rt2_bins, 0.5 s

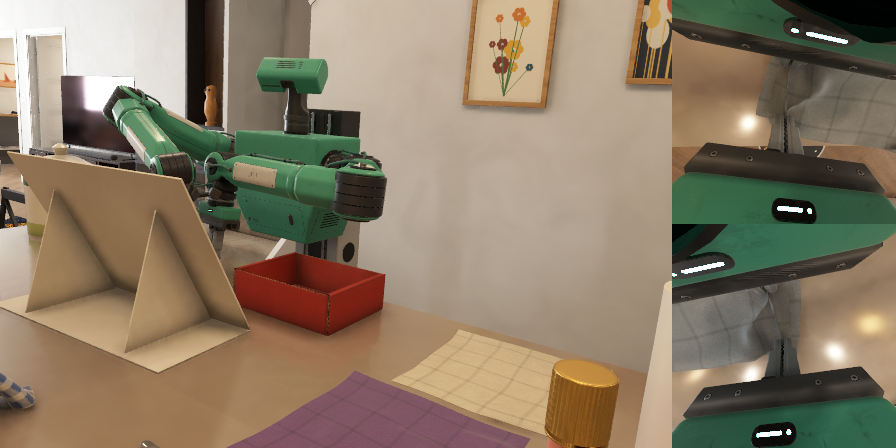R 530 101 935, -11 2 -99, 13 99 1, 2. L 445 105 935, 13 -2 -99, -13 -99 0, 2. Base. Camera 1288 1095 1286, -78 -59 -20, -61 79 6

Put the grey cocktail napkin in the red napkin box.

0 128 128 128 128 128 128 255 128 132 130 127 128 128 212 128 128 128
